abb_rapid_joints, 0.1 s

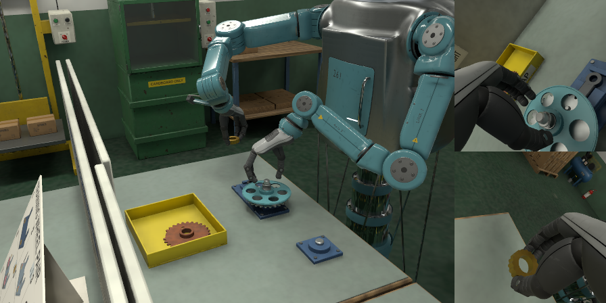R joints 88 29 -106 88 104 -103 -149, 393 -209 129, -1 0 -100, -88 -48 1, 35, tips 14 22 124, 21 73 125, 5 71 124. L joints 26 14 -53 120 1 -93 42, 396 24 103, 0 1 -100, -97 26 0, 52, tips 15 -13 125, 21 -80 126, 4 -80 125. Torso joints 359. Base. Camera 880 951 624, -34 -85 -39, -92 39 -3
T_ROB_R: MoveAbsJ [88.3,28.6,-105.8,87.8,104.0,-102.9,-148.6], vmax, fine, tool0;
T_ROB_R: g_MoveTo 35.2;
T_ROB_R: Set_thumb [14.5,21.7,124.3];
T_ROB_R: Set_index [20.6,72.8,125.3];
T_ROB_R: Set_middle [4.5,70.9,124.3];
T_ROB_L: MoveAbsJ [26.1,13.6,-52.8,119.5,1.0,-92.6,41.5], vmax, fine, tool0;
T_ROB_L: g_MoveTo 52.4;
T_ROB_L: Set_thumb [14.8,-12.9,124.7];
T_ROB_L: Set_index [21.0,-80.2,125.6];
T_ROB_L: Set_middle [3.9,-80.5,125.5];
Set_torso [358.5];
Set_base [0.0,0.0,0.0];

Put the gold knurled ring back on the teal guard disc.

T_ROB_R: MoveAbsJ [88.2,28.0,-105.7,87.5,104.1,-103.0,-148.5], vmax, fine, tool0;
T_ROB_R: g_MoveTo 20.0;
T_ROB_R: Set_thumb [16.7,40.9,120.0];
T_ROB_R: Set_index [20.4,59.5,122.3];
T_ROB_R: Set_middle [4.2,65.7,123.0];
T_ROB_L: MoveAbsJ [26.7,16.6,-49.1,124.3,4.9,-95.8,39.6], vmax, fine, tool0;
T_ROB_L: g_MoveTo 73.4;
T_ROB_L: Set_thumb [14.8,-0.2,124.7];
T_ROB_L: Set_index [21.0,-94.0,125.6];
T_ROB_L: Set_middle [3.9,-93.8,125.5];
Set_base [0.1,0.0,0.0];
